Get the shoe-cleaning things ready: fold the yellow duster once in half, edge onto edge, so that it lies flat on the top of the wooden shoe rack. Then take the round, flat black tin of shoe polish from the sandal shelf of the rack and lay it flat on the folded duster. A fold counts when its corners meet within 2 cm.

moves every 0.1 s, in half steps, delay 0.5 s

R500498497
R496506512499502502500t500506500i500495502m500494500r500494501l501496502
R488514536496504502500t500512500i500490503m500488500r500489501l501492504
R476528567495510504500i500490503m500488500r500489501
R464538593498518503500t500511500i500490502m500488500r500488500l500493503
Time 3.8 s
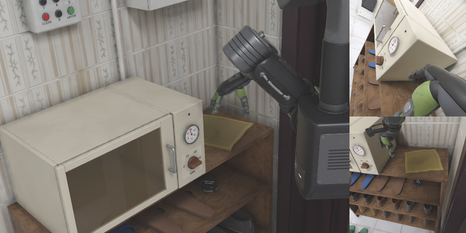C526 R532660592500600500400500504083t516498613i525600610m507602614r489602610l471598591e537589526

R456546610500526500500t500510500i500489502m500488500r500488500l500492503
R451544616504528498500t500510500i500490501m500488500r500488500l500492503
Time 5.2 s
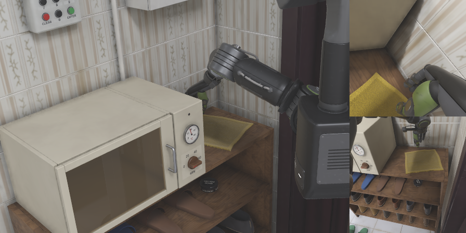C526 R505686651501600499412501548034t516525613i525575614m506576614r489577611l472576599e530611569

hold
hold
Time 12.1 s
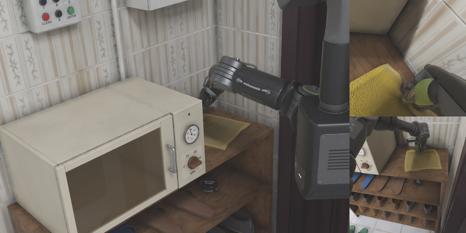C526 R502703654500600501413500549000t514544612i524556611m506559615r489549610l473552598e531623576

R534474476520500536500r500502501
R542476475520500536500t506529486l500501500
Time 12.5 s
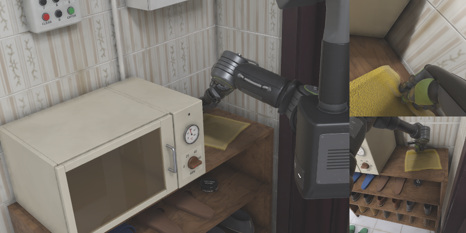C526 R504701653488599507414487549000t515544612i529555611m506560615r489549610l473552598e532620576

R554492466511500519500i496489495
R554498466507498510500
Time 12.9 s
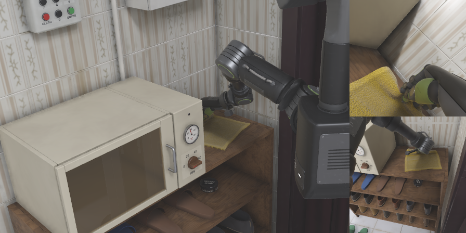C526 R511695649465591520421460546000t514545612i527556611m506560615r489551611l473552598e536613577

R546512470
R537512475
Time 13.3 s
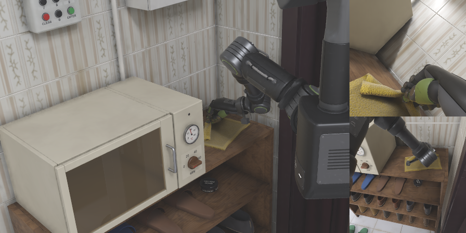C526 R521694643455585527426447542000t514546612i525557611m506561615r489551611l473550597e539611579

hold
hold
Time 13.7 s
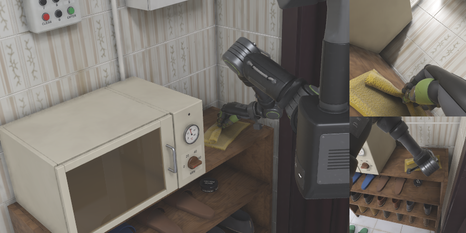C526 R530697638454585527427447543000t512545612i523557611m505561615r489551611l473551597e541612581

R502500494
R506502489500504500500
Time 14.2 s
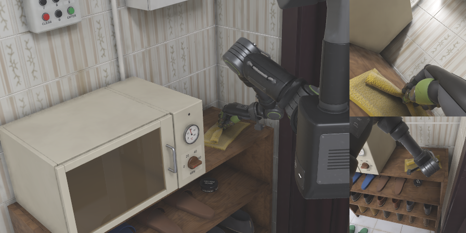C526 R530697638454585526427447543000t512545612i523557611m505561615r489551611l473551597e541613582

R503500492t505505498i502506501m501505499r500516503l498514502
R504500495t504482502i502521502m501515499r500525502l498526501
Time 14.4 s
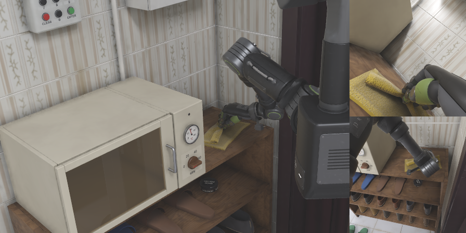C526 R531697637454585527427447543000t512545612i523557611m505561615r489551611l473551598e541613582

R504500495t504474502m500520500r500527500l500524500
R509498492t504469501i501525501m500517500l501517499
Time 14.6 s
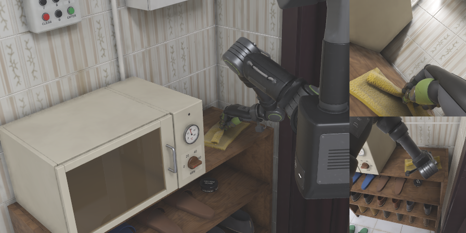C526 R532698636455585528428447545000t512545612i523557611m505561615r489551611l473552598e541612582

R516496489t501481500i500515500
R526492482t500492500i500508500m500504499r500506499l500507498
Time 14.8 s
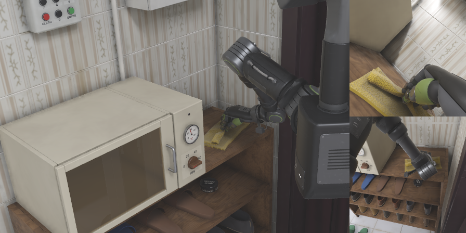C526 R532698635455585528428447546000t512545612i523557611m506561615r489552611l472553598e541612581

R535488477503502500500
R538478476t499501500l500505499
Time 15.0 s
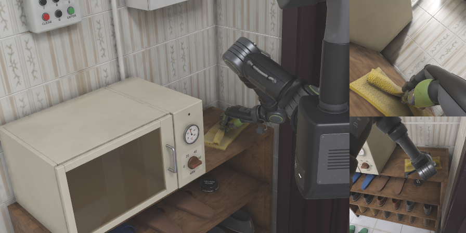C526 R532698634455585528428447545011t515540613i524565613m506569615r489567614l471568600e541612581

R537468478503502500500
R531464483503500500500
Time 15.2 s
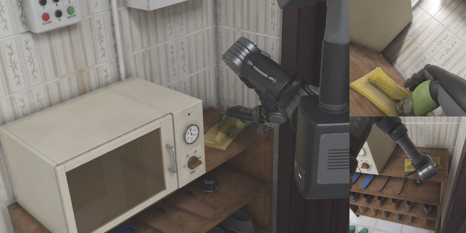C526 R533698634455585528428447545042t517521614i525578614m506580615r489578612l472577599e541612582

R523462487504500501500
R513472493
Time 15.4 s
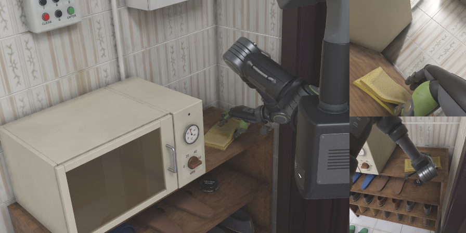C526 R536697632455585528428447545050t517517614i525583614m506582614r489581612l472579598e541612582

R505484496
hold
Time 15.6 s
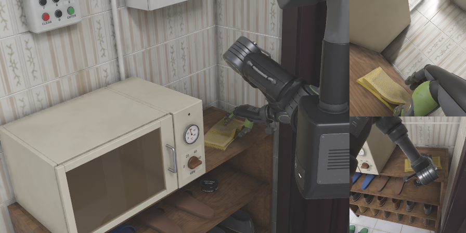C526 R540695630455584530429446545049t516517614i525582614m506583614r489583612l472581598e541612582

hold
hold
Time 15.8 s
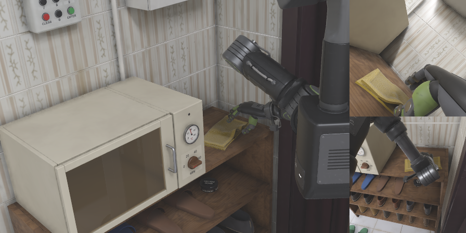C526 R543691628456584531429446545049t516518614i525582614m506583614r489583612l472583597e541611580

hold
R497500500494514498500t500497500i500503500m500503500r500503500l500502499
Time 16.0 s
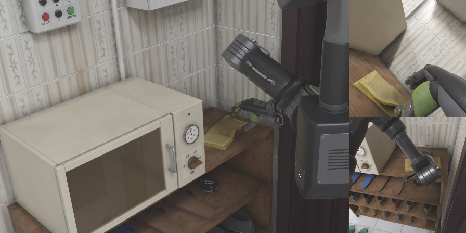C526 R545689628455584531429445545049t516518614i525582614m506583614r489583612l472583597e541610580

R494502505486528495500t500494499i500505499m500506500r500506500l500505498
R491502508480544493500m500505500
R490504510476552492500t500496500
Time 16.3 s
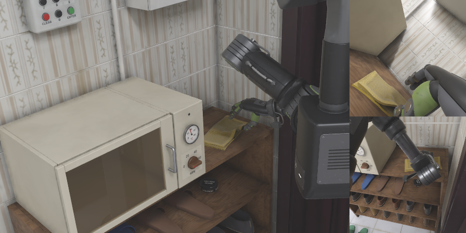C526 R544689628455584531429445545049t516518614i525582614m506583614r489583612l472583597e540609579

R489504511473558492500
R489504514473560492500l499503499
R491504515475560490500
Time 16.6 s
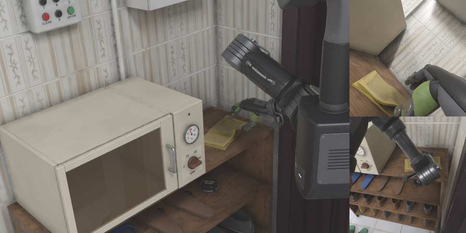C526 R544689628456584532430446547049t516517614i525583614m506583614r489583612l472583597e540609579

R491504515473560489500
R489504514472560491500
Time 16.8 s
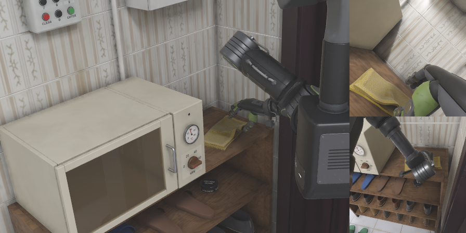C526 R544689629463587531436452560056t516513613i525584613m506587614r489588612l472584597e538605574

R489504514472558491500
R491506515472558491500
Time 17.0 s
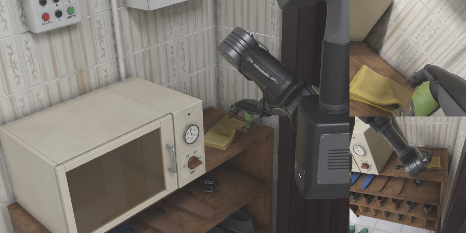C526 R543690631472591529449460576058t516512613i524584613m506588614r489588612l472585596e536600568

R492506514473558489500
R494510511476550492500
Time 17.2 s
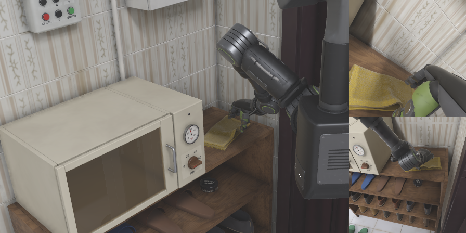C526 R542691632480594526465468588058t516511614i524584613m506588614r489589612l472585596e535596561

R497514508482538494500
R499524504491520495500
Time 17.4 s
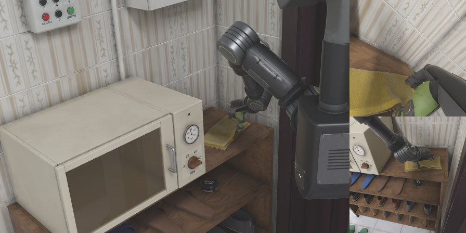C526 R541691634487597520483478596058t516511614i524584613m506588614r489589612l472586596e535593556

R500534503497508498500
R500538500
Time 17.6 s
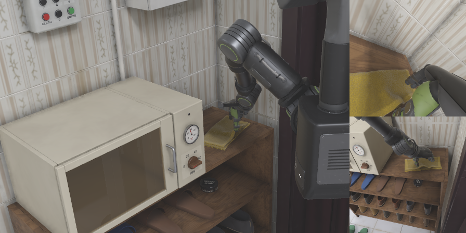C526 R540692635493599512503488599058t516511614i524584613m506588614r489589612l472586596e536592555

R501532498t500499500i500505499m500502500r500502500l500503499
R502520497t500493500i500510498m500508500r500507500l499508497
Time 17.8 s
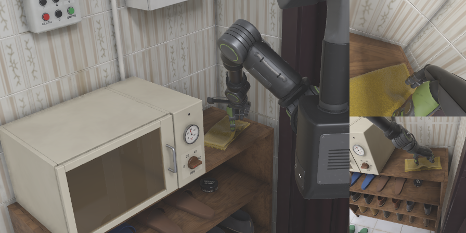C526 R539693636498600504521496598058t516511614i524584613m506588614r489589612l472586596e536592555

R501506498t500488500i501515497m500512500r500512499l500508497
Rt500485499i501515496m500513500r500511498l499509495
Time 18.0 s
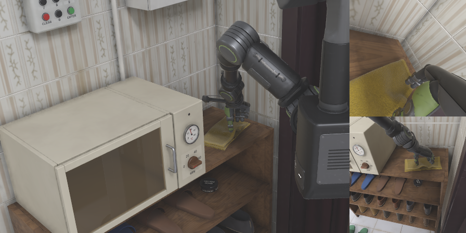C526 R539695637499600500530500596058t516511614i524584613m506588614r489589612l472586596e535594557

Rt501486498m500513499
Rt501489498m500510499
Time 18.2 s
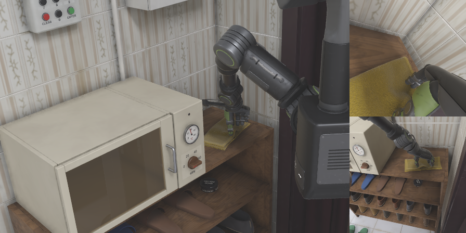C526 R539699637500600500531500595058t516511614i524584613m506588614r489589612l472586596e533598559

Rm500508499
hold
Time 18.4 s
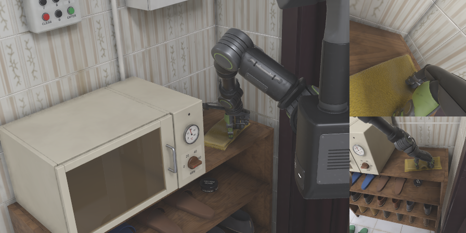C526 R539702637500600500530500595061t516511614i524586613m506590614r489591612l472588595e532599559

R501496498t500499500m500502499
R501484498t500501501m500499500
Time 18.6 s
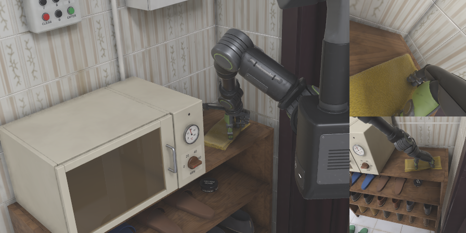C526 R539702637500600500530500595077t516503614i525595611m506597615r488600611l472593593e532599559

R501470498t500502501
R500458497t500504501m500496501
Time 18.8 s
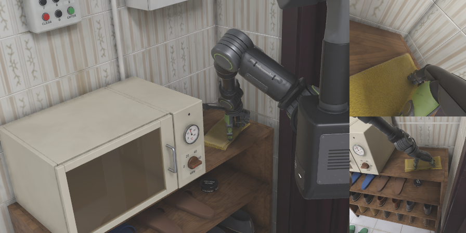C526 R539702637500600500530500595083t516496613i525597611m506604614r488602610l471594593e532599559

R500454497t500505501m500496501
R501460498i500503499
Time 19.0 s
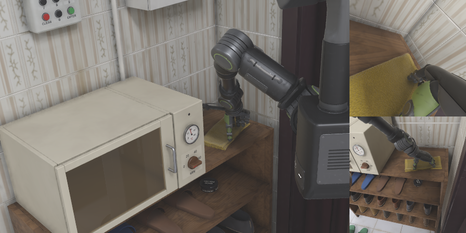C526 R539702637500600500530500595083t517493612i525597611m507607614r488602610l471595592e532599559

R500470500m500498500
R501484498
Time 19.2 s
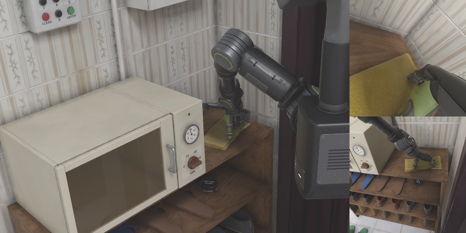C526 R539701637500600500530500595083t517492612i525597611m507607613r488602610l471595592e532599559

hold
hold
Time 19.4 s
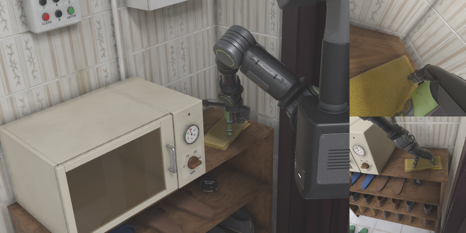C526 R539697637500600500530500595083t517494613i525597611m507606614r488602610l471595592e534596558

hold
R517500485500498493500
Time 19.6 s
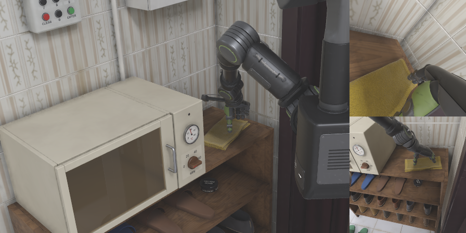C526 R539693637500600500530500595083t517497613i525598611m506603614r488602610l471595592e536593556

R534502468499496484500
R557504448500496474500
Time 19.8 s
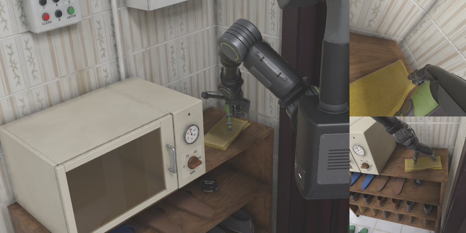C526 R539691637500600500530500595083t517498613i525599610m506602614r488602610l471596592e537592556

R572508436499496469500
R584518431496496462500
R584526431494496462500
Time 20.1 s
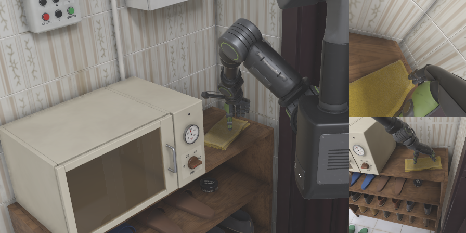C526 R539691637500600500530500595083t517498613i525599610m506602614r488602610l471596592e537592556

R583538435492496464500
R578550439491494465500
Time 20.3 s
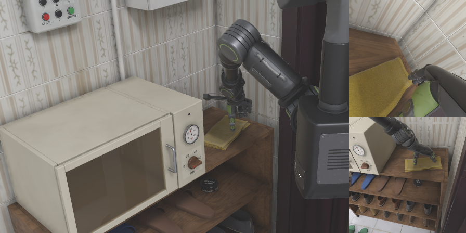C526 R543692635505600500529499596083t517498613i525599610m506602614r488602610l471596592e535592553

R567568446489486469500
R553584457487474475500
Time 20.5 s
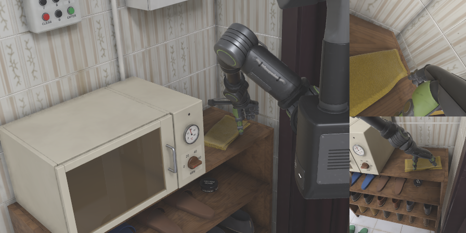C526 R550692629515599500527496596083t517498613i525599610m506602614r488602610l471596592e532594548

R532594472491460483500
R515596481494448488500e474658455
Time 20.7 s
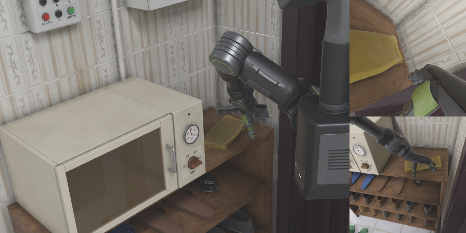C526 R559695622528596498525494597083t517498613i525599610m506602614r488602610l471596592e528598543

R500592487498442493500e496668434
R492586491498440499500e516654437
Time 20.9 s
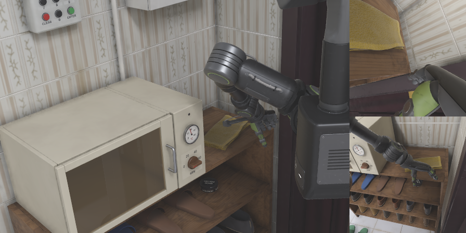C526 R567700616539592496523494597083t517498613i525599610m506602614r488602610l471596592e524604540

R483578499500440500500e530626455
R475574506500440500500e535604474
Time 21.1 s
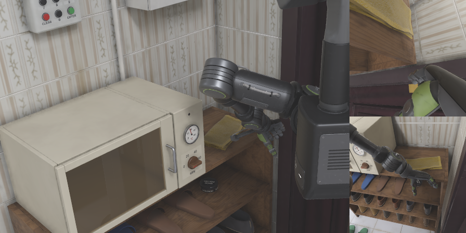C526 R573708611548587496514497599083t517498613i525599610m506602614r488602610l471596592e519615540

R466568512503440500500e536584490
R457564517506440499500e532570504
